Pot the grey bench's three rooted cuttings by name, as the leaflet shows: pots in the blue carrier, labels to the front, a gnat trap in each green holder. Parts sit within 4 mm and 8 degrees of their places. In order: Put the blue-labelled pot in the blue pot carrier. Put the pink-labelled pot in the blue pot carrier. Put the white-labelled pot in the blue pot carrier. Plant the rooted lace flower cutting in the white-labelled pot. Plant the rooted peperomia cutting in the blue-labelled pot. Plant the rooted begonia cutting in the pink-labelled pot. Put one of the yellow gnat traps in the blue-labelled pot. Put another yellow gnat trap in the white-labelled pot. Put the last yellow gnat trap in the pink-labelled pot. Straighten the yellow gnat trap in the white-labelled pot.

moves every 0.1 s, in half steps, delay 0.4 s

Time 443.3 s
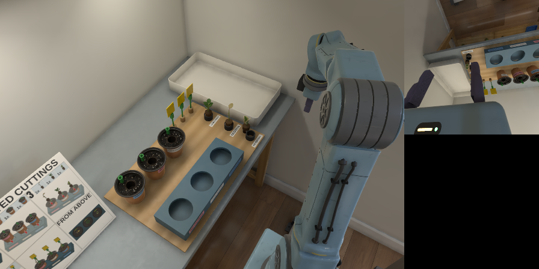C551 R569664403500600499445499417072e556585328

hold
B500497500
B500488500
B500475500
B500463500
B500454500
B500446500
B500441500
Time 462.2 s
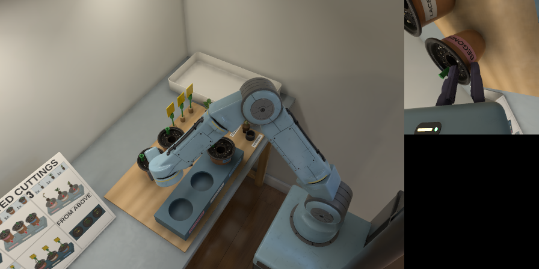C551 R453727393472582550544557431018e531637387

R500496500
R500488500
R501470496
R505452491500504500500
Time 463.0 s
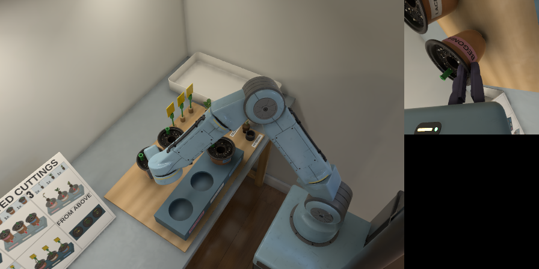C551 R454723392472582550544557430008e532636387

R550466399500528500500e508486452
R552480398500528500500e502490451
R549492401501526498500
R542504413501522498500
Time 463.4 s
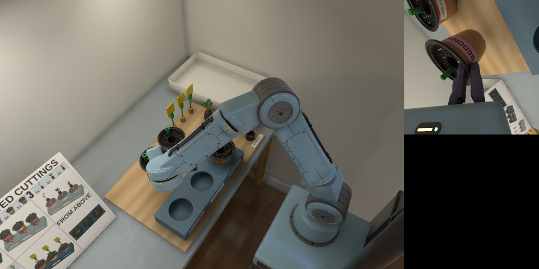C551 R460710379480582553534557425008e537630378

R533514431500516500500
R526522450500512500500
R517524468
R506520483500504500500
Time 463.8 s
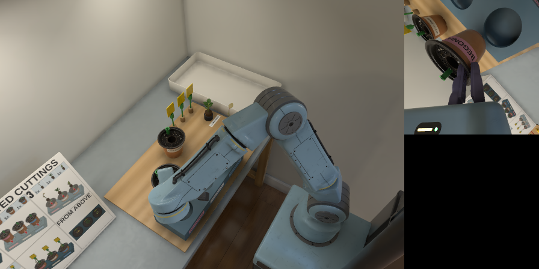C551 R471706358491582556518557420008e538627368

R502512494
R501506498
hold
hold
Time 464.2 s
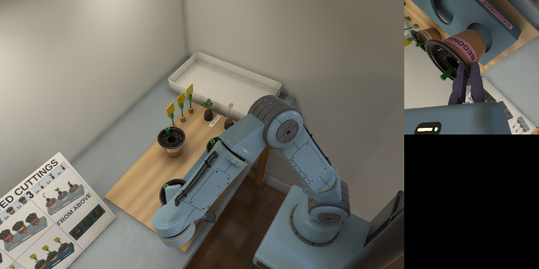C551 R476711348495582557512557419008e535629363

hold
R500506504500502500500
R500514506499504502500
R500526506499504504500
R501534503499504504500
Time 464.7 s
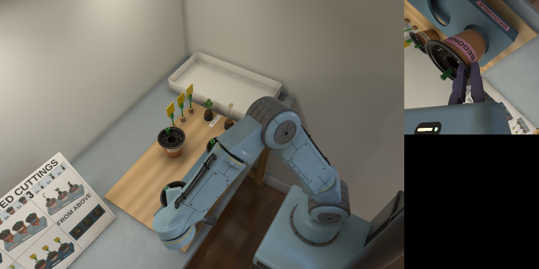C551 R476712348495582557512557419008e534630363

R500532500
R501530498
R501524498
R500518500e486510508
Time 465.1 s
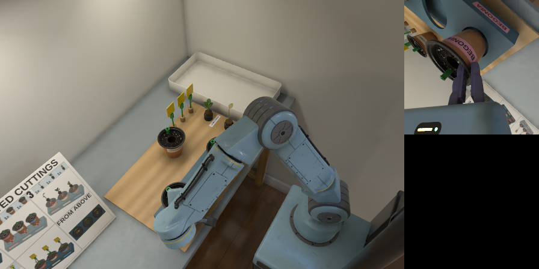C551 R476716349495583556509556418008e533630363

R500510500
R499506502
hold
R500500500
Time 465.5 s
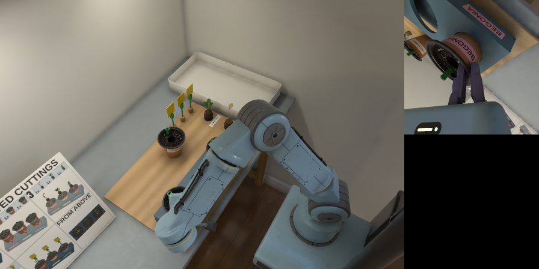C551 R476723349495583556508556417008e529633364

hold
hold
R500500500500500500515
hold
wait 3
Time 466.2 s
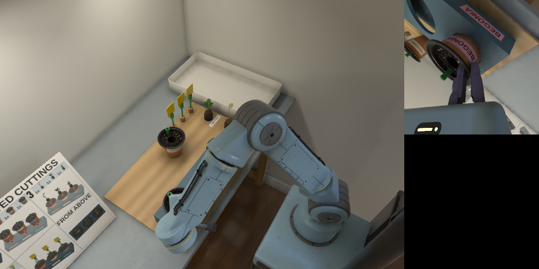C551 R476724349495583556508556418008e528634365

hold
R501498496
R502492490
R501478481
R503462471
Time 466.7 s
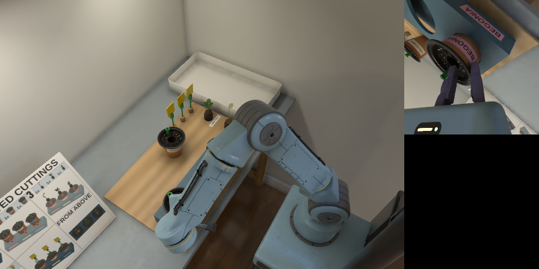C551 R476724349495583556508556417023e528634365

R500450478500502500500
R492448503500506500500
R482454540501512498500
R473466575501516498500
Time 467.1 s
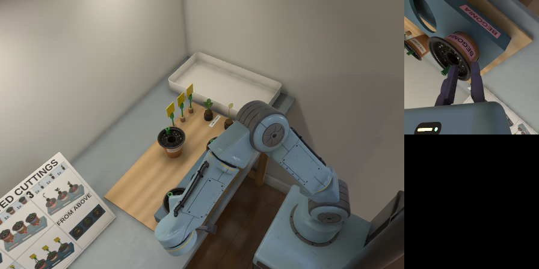C551 R476720346495583556508556417023e529633363

R466478600500520500500
R463488612503524499500
R462498616503524499500e479520543
R462504616503526499500e473526548
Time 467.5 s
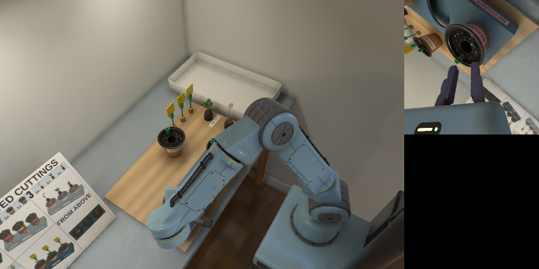C551 R474710350499583556503556417023e533630363

R465510617503526499500
R465518613503524499500
R469522602502522501500
R474524589502518501500
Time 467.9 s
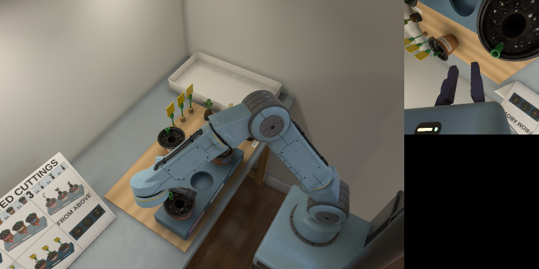C551 R465708374510582556489557418023e531632371

R483524573500514500500
R487524555500510500500
R494522538502506501500
R498518523
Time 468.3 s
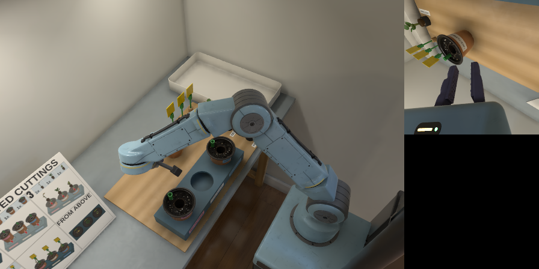C551 R458712397520582554475558422023e524640380

R500510511
R501504503500500500500
hold
hold
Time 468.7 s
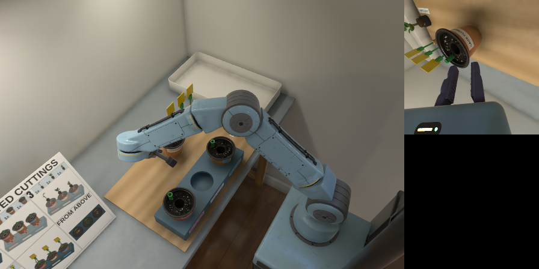C551 R456717408524581553470558425023e519645385

hold
R500506504
R503514510
R507526516497502501500
R509534521e501510526
R510532523e501510526
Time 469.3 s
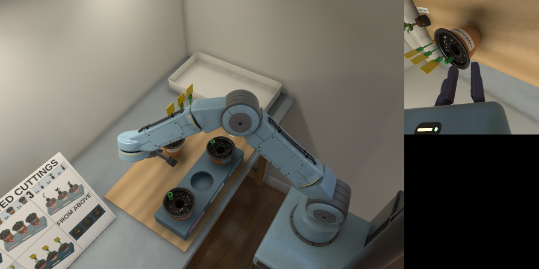C551 R456718409524581553470558425023e519646386

R509526521
R508516514
R503510510
R502504505
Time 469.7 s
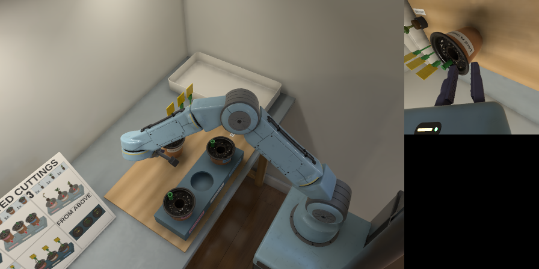C551 R457723412524582552469557424023e519647389

hold
hold
hold
R500500500500500500476
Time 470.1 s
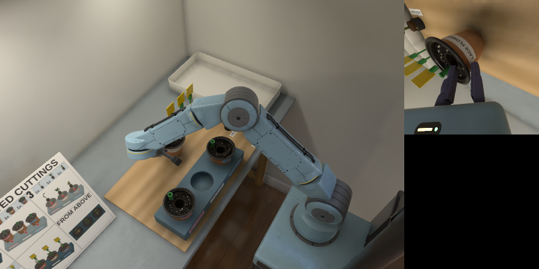C551 R459727416524582552469557424023e519649392

hold
hold
hold
hold
R500500500
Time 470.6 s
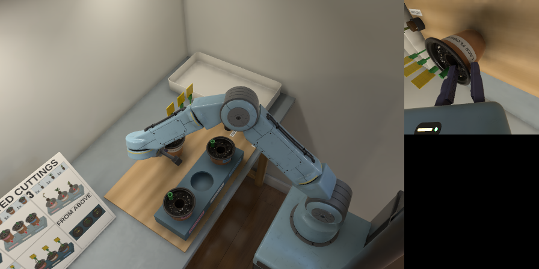C551 R459727416524582552469557424023e519649392

R500494500
R500486500
R503468497500498500500
R509450488502494501500
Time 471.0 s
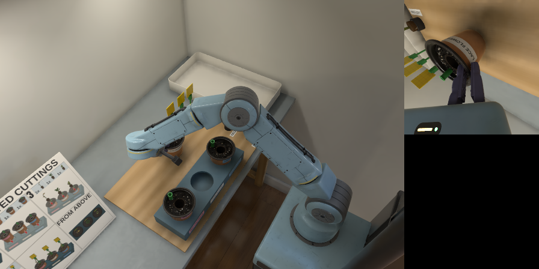C551 R459727416524582552469557424009e519648392

R522438470502486501500
R542438447500480500500
R560444429500474500500
R567454414500468500500e583434461
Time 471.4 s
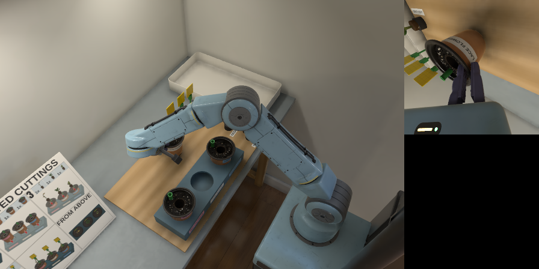C551 R459724416524582552469557424008e521647391

R572468408500466500500
R575480407498466499500
R571492411499470497500
R562502423501476498500
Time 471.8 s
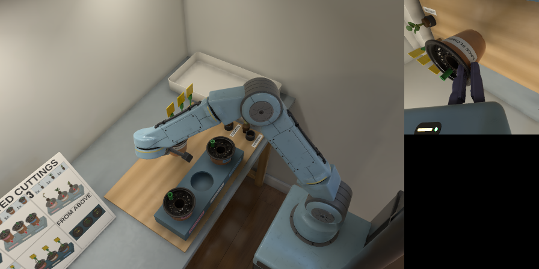C551 R467711405515582555480557420008e533634384

R550512436500480500500
R538520452498486499500
R525524469498492499500
R513520483500494500500
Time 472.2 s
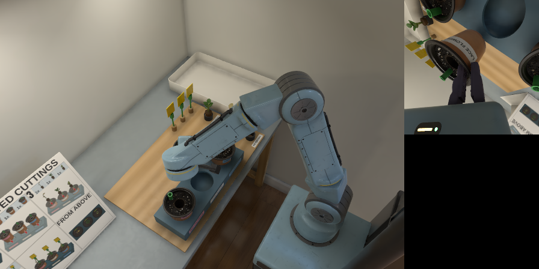C551 R483706386502583556501556417008e550623374

R505512493
hold
hold
hold
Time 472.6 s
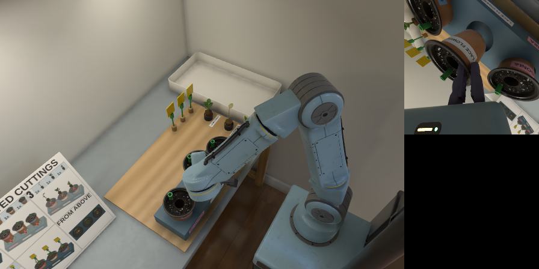C551 R492711375496583556510556418008e556620369

R499506504499504502500
R500514506499506502500
R500526506499506502500
R499532502499504502500
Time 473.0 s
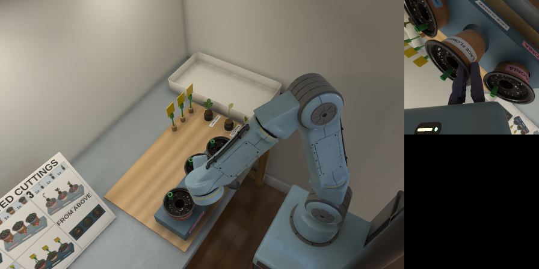C551 R493712374495583556511556418008e556620369

R500534500
R501530498500502500500
R500522500
R500518500e485508511
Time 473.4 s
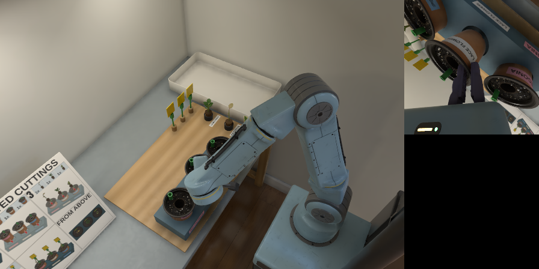C551 R493715375496583555508555417008e553621370

R501512498
R500508500
hold
hold
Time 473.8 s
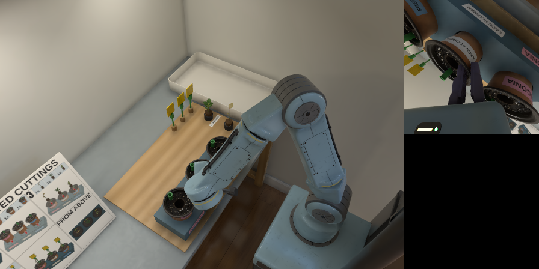C551 R493722375496584555507555417008e548623372

R500500500500500500534
hold
hold
hold
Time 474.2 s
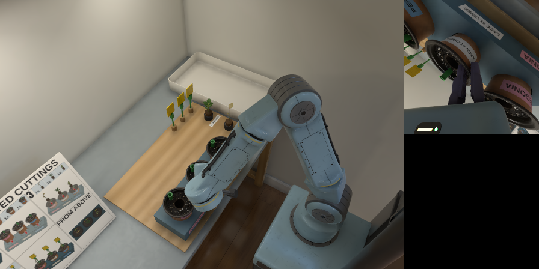C551 R493724375496584555507555417008e547624374

hold
hold
R501498498
R501490492
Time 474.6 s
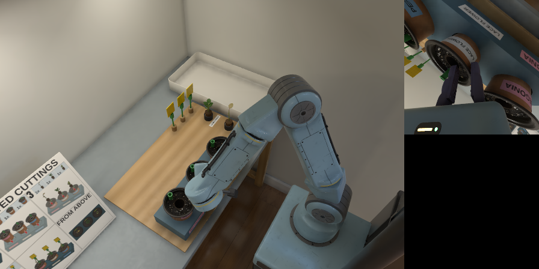C551 R493724375496584555507555417029e547624374

R502476479
R504458467
R501440475496508500500
R494426493491518501500
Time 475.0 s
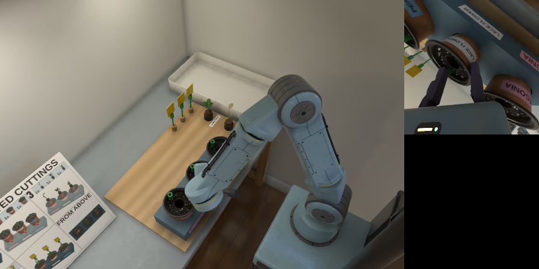C551 R493724375496584555507555417043e547624373

R488426530485530501500
R484434569480540501500
R485446599476548501500
R489462612471554502500
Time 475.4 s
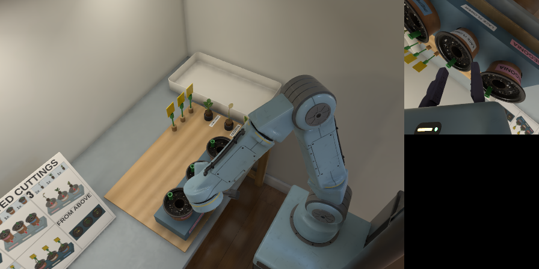C551 R493713369498585553503553415043e552621370

R492474615471556502500
R494486609471556502500
R498494606471556502500e485524572
R500500605473556503500e488528577
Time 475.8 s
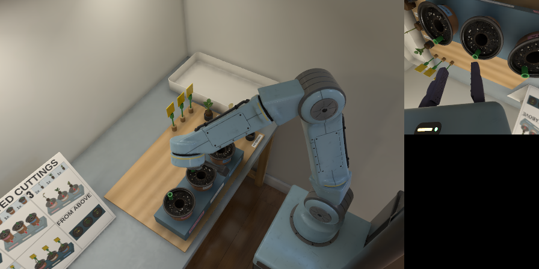C551 R490699385511592537474539411043e558619373

R502504601473556503500
R503506598471556504500
R505512598471556504500
R507516599471556502500
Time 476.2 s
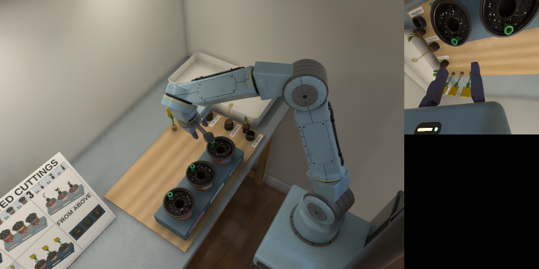C551 R489697409520598509438519424043e556623386

R507520599471556502500
R507524599471556502500
R509530600471556504500
R512536603471556504500
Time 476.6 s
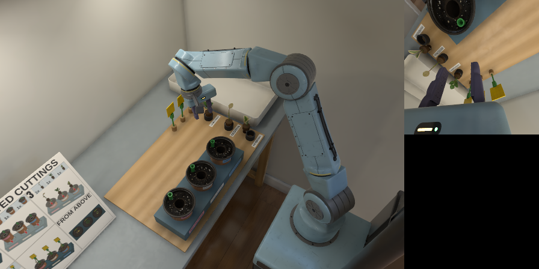C551 R489698430515597479411504455043e553631403

R515544605473554503500
R518552603473554503500e516584581
R519558591475548503500e519582572
R518562576480540503500e518574558
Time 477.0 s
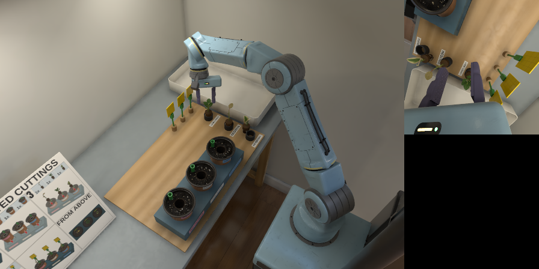C551 R491704452499589455400497496043e552644420

R513560550486530503500
R510556530490522503500
R505542510493516502500
R499528497496510500500
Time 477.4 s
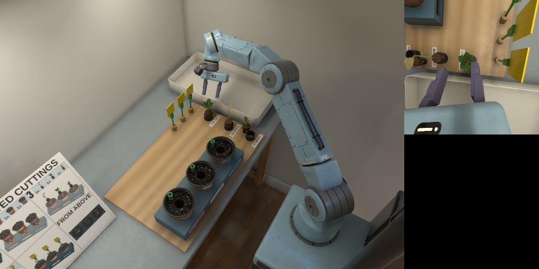C551 R494715474479579443406499534043e554662437

R498514493498506499500
hold
R500500500
hold
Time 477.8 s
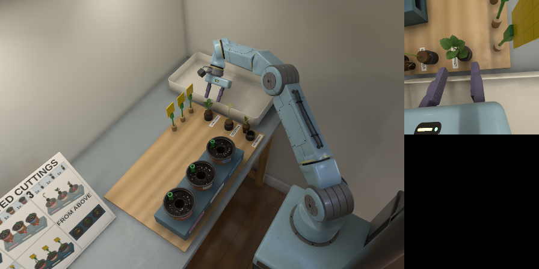C551 R496726479468574441412501548043e557670444

hold
R496504494
R492512486499500502500
R488520476
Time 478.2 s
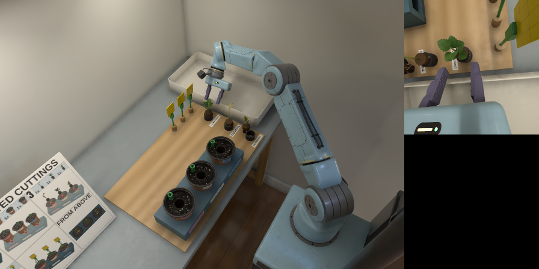C551 R496727478468574441413502550043e558669444

R486526471500502504500
R487526472
R494524476
R498518484
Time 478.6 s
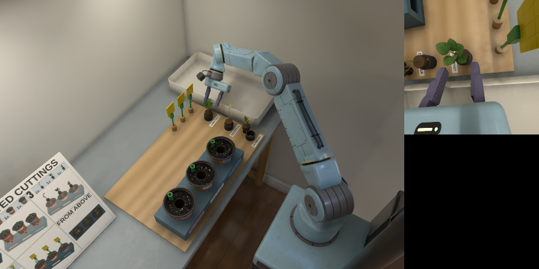C551 R495729476467574441413501550043e558669443

R500510489
hold
R501500498
hold
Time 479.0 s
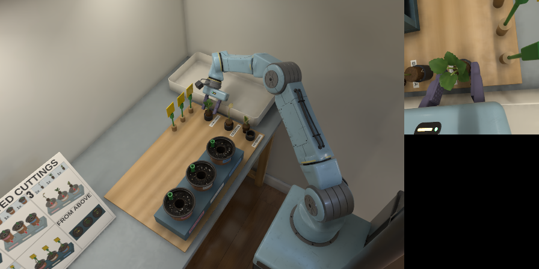C551 R492734470465573442414500551043e558666442

hold
R500500500500500500483
hold
hold
hold
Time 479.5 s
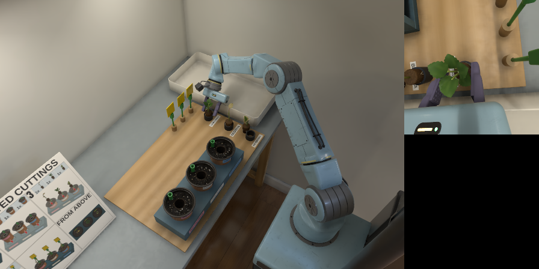C551 R493735469465573442414500551043e558666442

R499500502500500500494
hold
R497498501
R497490501
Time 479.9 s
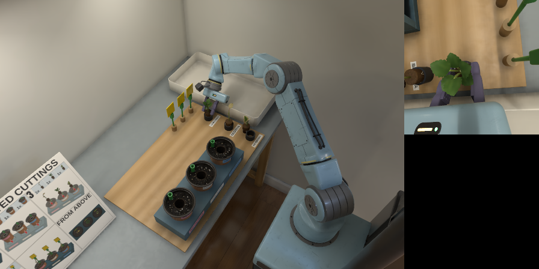C551 R493735469466573442414500551029e558666442

R497478501
R499456502
R501438496500504500500
R510420478500512500500
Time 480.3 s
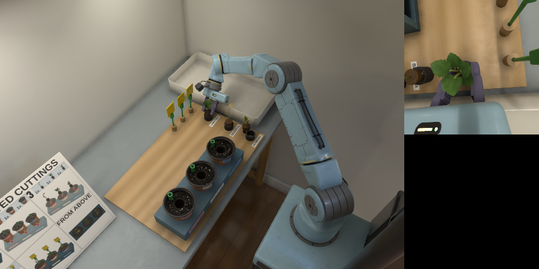C551 R493735469466573441414500551028e558666442

R518410458500518500500
R524412432500524500500
R524426411498528499500
R521440395498532499500
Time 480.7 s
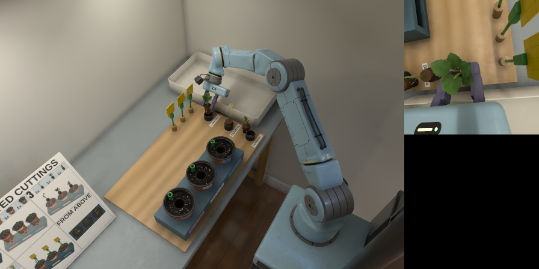C551 R493724469464574442415500553028e559661439

R514452385500534500500
R507464381500534500500
R502474379498536499500
R494486378498536499500
